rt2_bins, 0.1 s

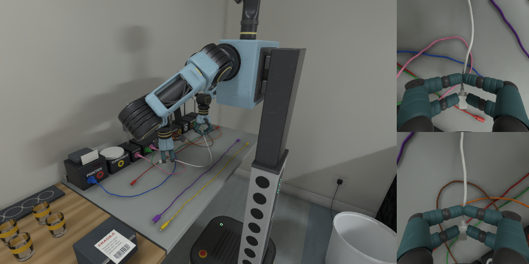R 325 -163 54, -4 4 -100, 72 70 0, 0, tips 19 -5 109, 19 7 109, -19 12 107, -19 -13 107. L 302 196 53, -6 -2 -100, -70 72 3, 0, tips 19 6 109, 19 -7 109, -19 -13 108, -19 12 108. Base. Camera -232 823 566, 47 -79 -40, -85 -52 2

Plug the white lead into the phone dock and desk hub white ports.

0 136 121 127 128 128 146 255 128 128 128 128 128 128 128 128 128 128 128 128 138 110 126 129 128 111 255 128 128 128 128 128 128 128 128 128 128 128 128 128 128 128
